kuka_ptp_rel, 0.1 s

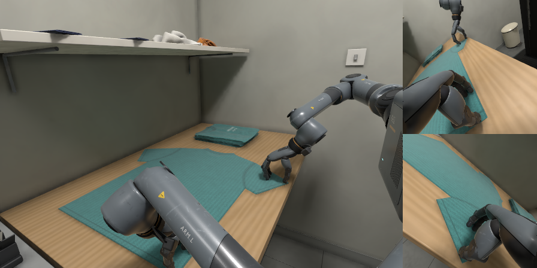R joints 58 90 -68 140 -133 65 -100, 413 -180 819, 0 0 -100, 100 -4 0, 47, tips 17 15 124, 26 78 125, 6 79 124, -15 79 121. L joints 27 50 -10 93 91 -97 -66, 538 294 818, -1 0 -100, 5 100 0, 47, tips 17 -15 124, 26 -78 125, 6 -78 124, -15 -79 121. Torso joints 554. Base. Camera 279 623 1251, 47 -83 -31, -87 -49 -3

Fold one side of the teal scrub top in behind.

R: PTP_REL {A1 -0.10, A2 -0.20, A3 -0.08, A4 -0.14, A5 -0.20, A6 0.01, A7 0.04}
R: GRIP(46.7)
L: PTP_REL {A1 0.05, A2 -0.05, A3 -0.08, A4 -0.17, A5 -0.05, A6 0.03, A7 -0.11}
L: GRIP(47.4)
